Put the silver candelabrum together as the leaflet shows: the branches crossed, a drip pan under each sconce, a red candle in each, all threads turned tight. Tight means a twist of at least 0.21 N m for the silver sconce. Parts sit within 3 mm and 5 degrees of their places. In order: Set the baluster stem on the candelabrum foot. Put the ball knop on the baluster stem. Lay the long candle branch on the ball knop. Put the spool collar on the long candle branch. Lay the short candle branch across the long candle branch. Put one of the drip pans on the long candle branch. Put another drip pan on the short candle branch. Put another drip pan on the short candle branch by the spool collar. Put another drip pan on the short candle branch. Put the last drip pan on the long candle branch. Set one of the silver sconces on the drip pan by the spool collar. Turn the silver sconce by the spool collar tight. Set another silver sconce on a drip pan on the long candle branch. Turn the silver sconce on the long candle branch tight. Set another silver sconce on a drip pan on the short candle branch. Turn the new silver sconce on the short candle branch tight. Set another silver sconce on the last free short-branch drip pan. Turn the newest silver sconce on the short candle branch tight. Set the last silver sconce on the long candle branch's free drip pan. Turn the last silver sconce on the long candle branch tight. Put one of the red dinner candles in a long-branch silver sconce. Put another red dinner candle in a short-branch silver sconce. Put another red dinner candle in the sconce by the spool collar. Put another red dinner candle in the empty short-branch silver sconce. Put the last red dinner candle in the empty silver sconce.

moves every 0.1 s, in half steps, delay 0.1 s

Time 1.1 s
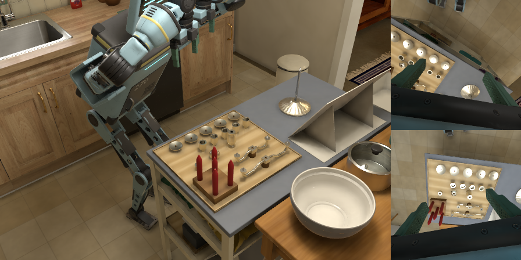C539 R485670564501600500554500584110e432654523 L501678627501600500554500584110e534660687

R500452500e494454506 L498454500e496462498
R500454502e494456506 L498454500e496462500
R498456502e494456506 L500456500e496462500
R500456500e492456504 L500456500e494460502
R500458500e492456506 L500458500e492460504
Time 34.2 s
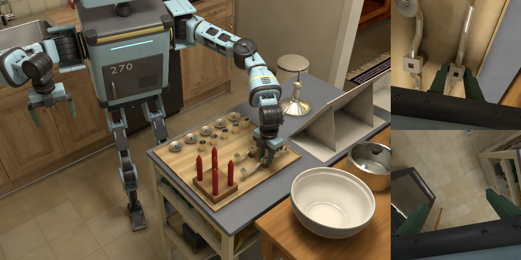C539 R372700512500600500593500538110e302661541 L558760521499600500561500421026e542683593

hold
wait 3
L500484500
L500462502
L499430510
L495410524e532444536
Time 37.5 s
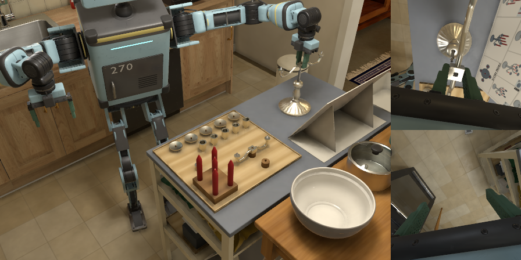C539 R372700512500600500593500538110e302662541 L605711617499600500554500416026e557674675

hold
L498500502
L500502506
L502504508
L503504510
L501504510
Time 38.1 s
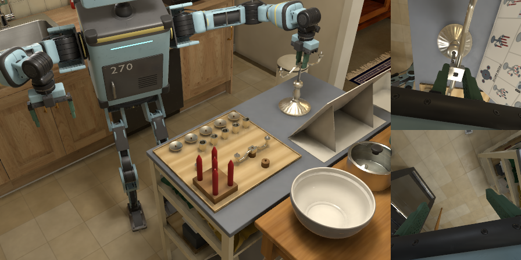C539 R372700512500600500593500538110e302661541 L605712618499600500554500416026e556674676

L501504510
L500504508
L500506506
L500508502
L500510500
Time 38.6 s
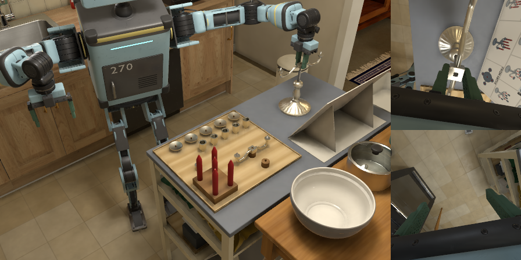C539 R372700512500600500593500538110e302661541 L605714620499600499554500416026e556675677

L500510500
L500510500
L500510500
L500510500
L500510500e496508502
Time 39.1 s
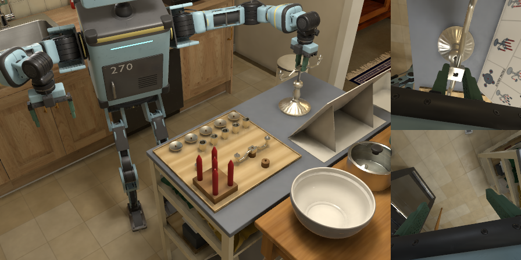C539 R372700512500600500593500538110e302661541 L605718620499600500554500416026e556675678

L498510500e496508502
L498508500e496506502
L500506500
hold
hold
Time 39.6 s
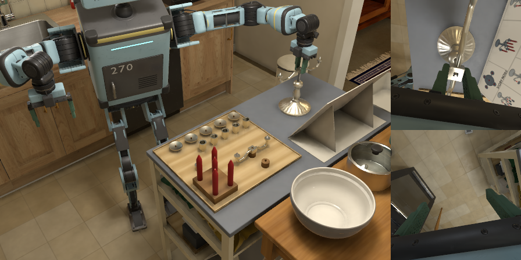C539 R372700512500600500593500538110e302662541 L605720620499600500554500416026e555677678

hold
L500516500
L500534500
L500542500
L500540500
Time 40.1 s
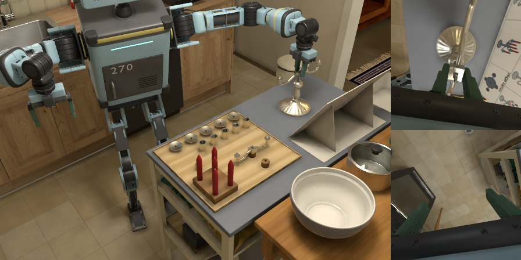C539 R372700512500600500593500538110e302662541 L605726620499600500554500416026e555677678

L500532500
L500524500
hold
L500502500
hold
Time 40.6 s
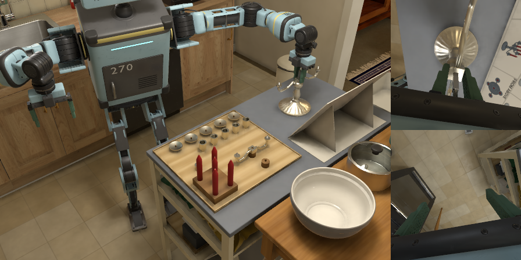C539 R372700512500600500593500538110e302662541 L605732620499600499554500416026e555677679

hold
L500500500500500500518
hold
hold
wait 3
L496474498500504498500
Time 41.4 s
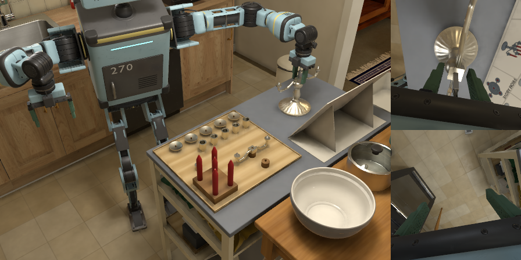C539 R372700512500600500593500538110e302662541 L605732620499600499554500416044e555677679

L492448492502510496500
L477430479504514496500
L458428464504516496500
L439444449504516494500
L424466440504516492500
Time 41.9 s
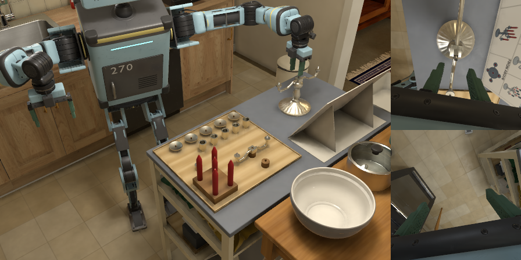C539 R372700512500600500593500538110e302662541 L597716613504600502544500410044e556676677

L418490435504518494500
L416506433504518494500
L416516433502516494500
L418520433502516494500
L418522435502518494500e515478451
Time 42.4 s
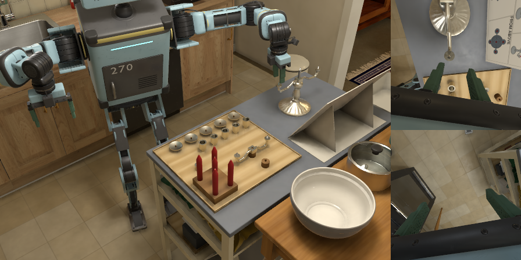C539 R372700512500600500593500538110e302662541 L574717595512599503529500404044e558673669

L418524433502518494500e515474443
L418522433502518494500e512472435
L418526435502518494500e510474425
L418522433500518492500
L418524433500516492500
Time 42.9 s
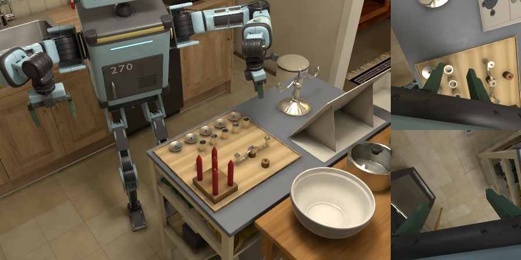C539 R372700512500600500593500538110e302662541 L552724577520598503513500401044e561666650

L418522433500516494500
L418522433500518494500
L416524433500518494500e480480395
L416524433500518492500
L418522433500518492500
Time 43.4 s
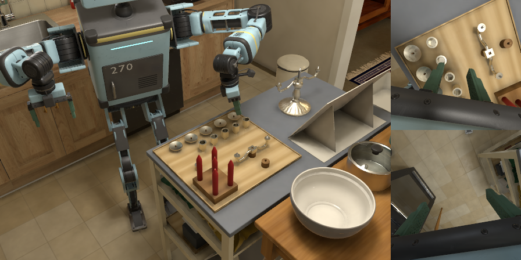C539 R372700512500600500593500538110e302661541 L530730559527596499497500400044e557661623

L418524433500518492500
L418522433498516494500
L418522433498516494500e444500405
L418526431498518492500
L420528430498518492500
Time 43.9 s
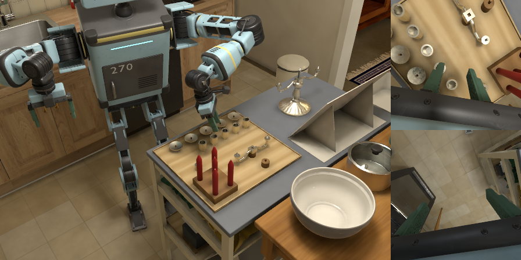C539 R372700512500600500593500538110e302662541 L507737541533594494481500402044e543662595

L422532430498518492500
L428538430498518492500
L438548433498518494500e428528438
L453554441496516494500
L478552457496512494500
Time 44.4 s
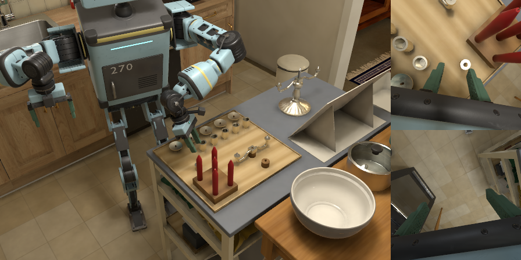C539 R371700512500600500593500538110e302662541 L489748523537592487466500406044e524670577

L499544476498508496500
L505526490
L504510498498502500500
hold
L500500500
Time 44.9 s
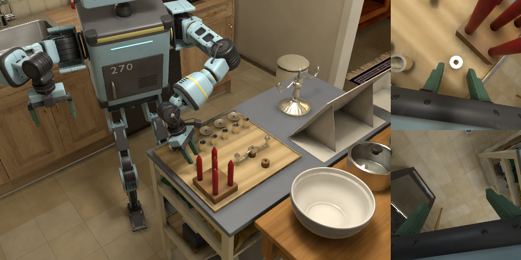C539 R372700512500600500593500538110e302662541 L489754520539591484462500408044e521674575

L500502500
L506514498
L512528495
L516536495
L516538493
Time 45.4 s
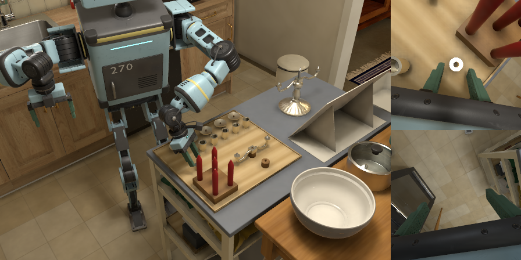C539 R372700512500600500593500538110e302662541 L491759519538591484462500407044e521677575

L514534493
L510524495
L506512498
hold
hold
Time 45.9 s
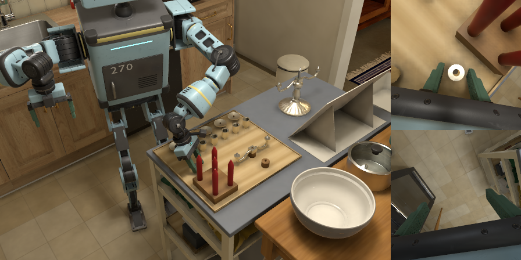C539 R372700512500600500593500538110e302662541 L493765518538591484462500407044e521680575

L500500500500500500460
L500500500500500500460
L500500500500500500464
hold
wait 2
L506476506
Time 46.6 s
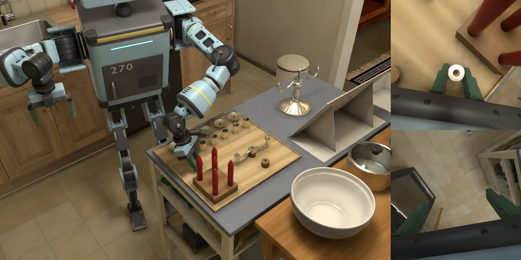C539 R372700512500600500593500538110e302662541 L493765518538591484462500408027e521680575

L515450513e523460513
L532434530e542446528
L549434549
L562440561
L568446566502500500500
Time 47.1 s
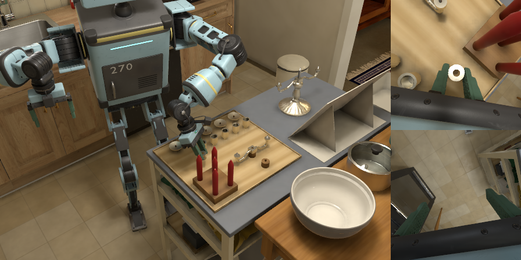C539 R372700512500600500593499538110e302661541 L501751526538591483462499408027e534668585

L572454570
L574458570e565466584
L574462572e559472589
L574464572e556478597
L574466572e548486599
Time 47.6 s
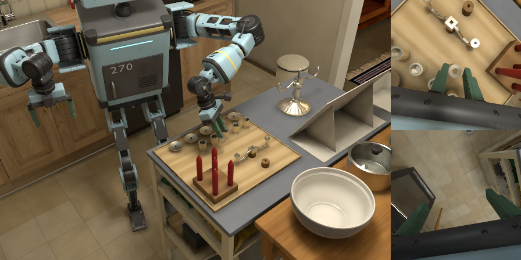C539 R372700512500600501593500538110e302662541 L521739545538591484461500408017e551661608

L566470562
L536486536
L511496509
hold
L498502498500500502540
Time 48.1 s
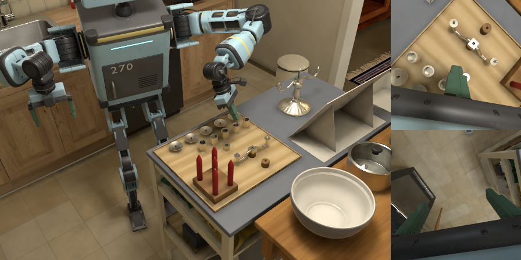C539 R372700512500600500593500538110e302662541 L532734555539591484461500408000e556660621

L494514494502500508540
L487530489507500514540
L479546481509500522531
L472552474512500527500
L470544472512500527500
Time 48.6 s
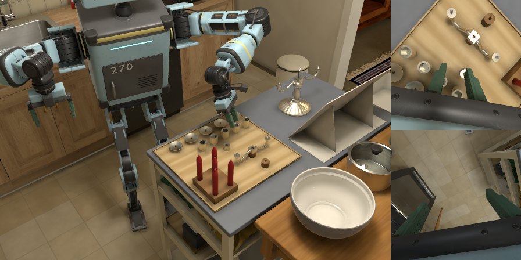C539 R372700512500600500593500538110e302662541 L528741552527596489462500408044e555664617

L470534472509500526500
L477536477507500524500
L483542487507500522500
L490540495507500520500
L494530498507500516500e498514494
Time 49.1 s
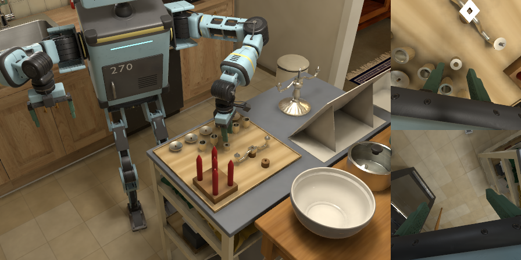C539 R372700512500600500593500538110e302662541 L522752546505600498462500408044e553671611

L498516502
L498506502500500502500
hold
hold
L502512498
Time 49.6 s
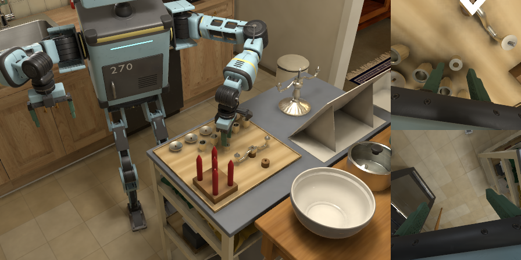C539 R372700512500600500593500538110e302661541 L521755546499600500462500408044e553672611

L502526498
L502536500
L500536500
L500532500
L500524500
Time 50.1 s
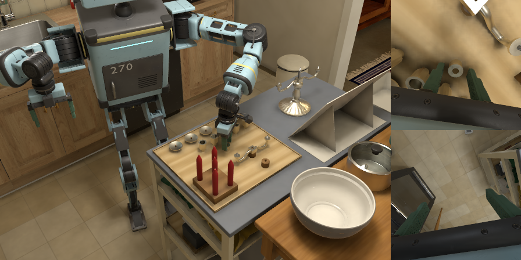C539 R372700512500600500593500538110e302661541 L521763546500600500462500408044e552676609

L500512500
hold
hold
L500500500500500500460
L500500500500500500460
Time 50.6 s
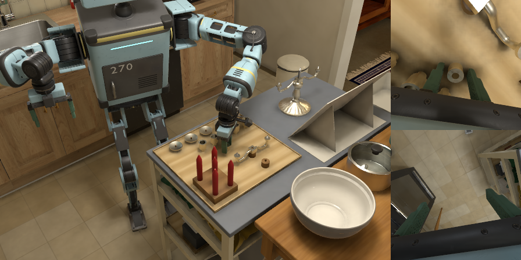C539 R372700512500600500593500538110e302661541 L521765546500600500462500408040e552677609

L500500500500500500460
hold
hold
hold
L502474502500498500500
L506446508e509468518
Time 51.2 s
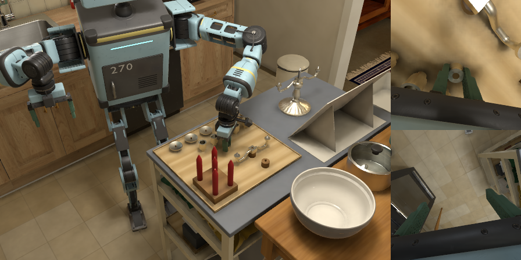C539 R372700512500600500593500538110e302661541 L522763546500600500462500407025e553676609

L521422519500496500500e516458535
L536416534e523460557
L551420547500496502500e526468577
L561430555500496500500
L570440562500496500500
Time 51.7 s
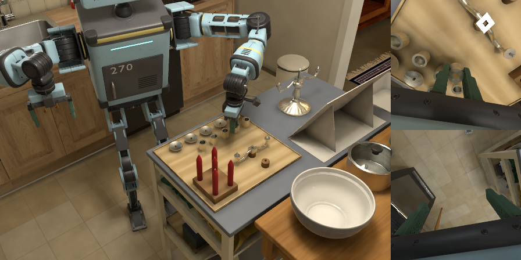C539 R372700512500600500593500538110e302662541 L531744554499600499465499406025e557668621

L572452566502496500500
L574456568502496500500
L574458568502496500500
L574458568500496500500
L576458570500496500500
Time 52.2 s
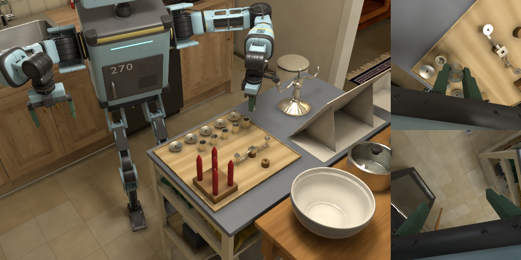C539 R372700512500600500593500538110e302662541 L552730574499600499469499405025e561668651

L576458570502494500500
L576458568
L576458568500496498500
L576458568500496498500
L574458568502496500500
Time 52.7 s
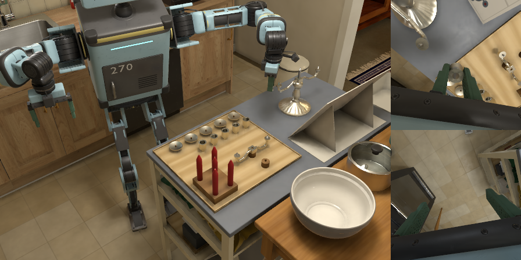C539 R372700512500600500593500538110e302662541 L573719593500600499472499404025e559672669

L574458568502494500500
L576458568
L576462570500496498500
L574470568500496498500
L570482562502496500500
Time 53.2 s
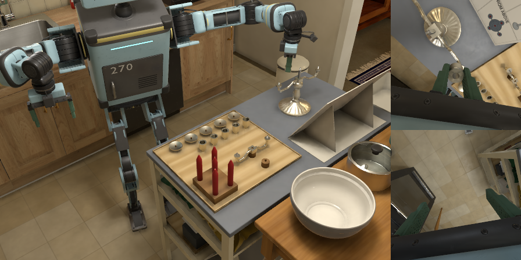C539 R372700512500600500593500538110e302662541 L591709609500600499476499403025e556674675

L553502545502496500500
L532518528e496510506
L515518513e496510504
Le498504502
hold
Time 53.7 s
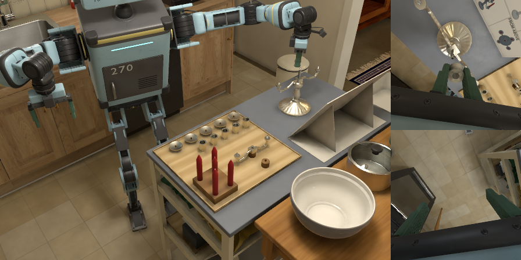C539 R372700512500600500593500538110e302662541 L601710618500600499478499402025e556676678

hold
hold
hold
L502500500
L506502502
L508506504
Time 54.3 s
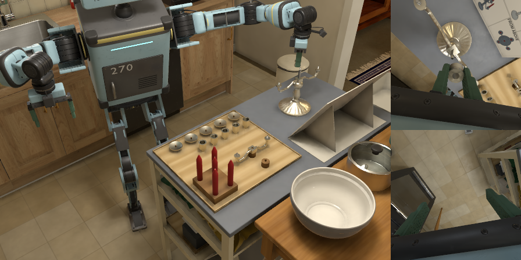C539 R372700512500600500593500538110e302662541 L602711618500600499478499402025e556676677

L510506503
L510506503
L508506504
L508506504500500498500
L510506505
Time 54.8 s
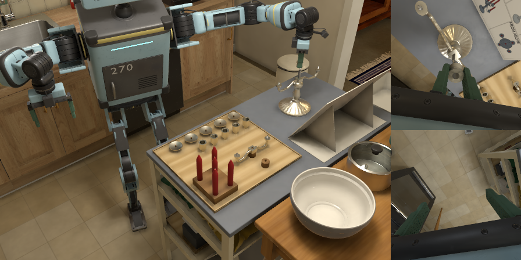C539 R372700512500600500593500538110e302662541 L604712619500600499478499402025e556676677

L508506506
L504508502
L502510500
L500512500
L500512500
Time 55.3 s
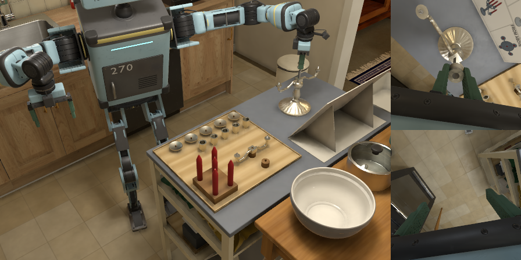C539 R372700512500600500593500538110e302662541 L605715620501600499478500402025e556676678

L500510500
L500510500
L500512500
L500512500
L500510500
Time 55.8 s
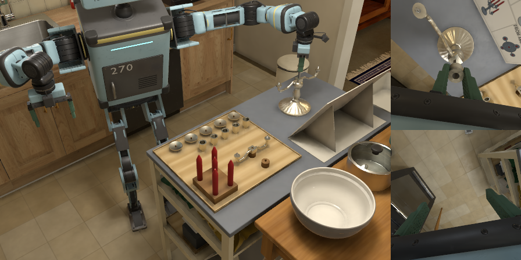C539 R372700512500600500593500538110e302662541 L605718620501600499478500402025e555676678

L500510500
L500508500
hold
hold
L500512500
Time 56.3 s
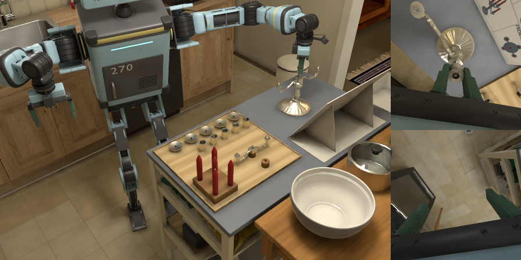C539 R372700512500600500593500538110e302662541 L605719620501600499478499402025e555676678

L500524500
L500530500
L500528500
L500522500
L500516500
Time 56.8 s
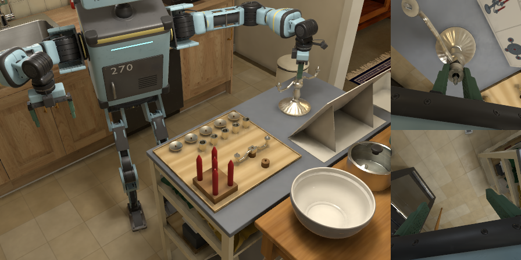C539 R372700512500600500593500538110e302662541 L605726620501600499478500402025e555677679

hold
hold
hold
L500500500500500500519
hold
hold
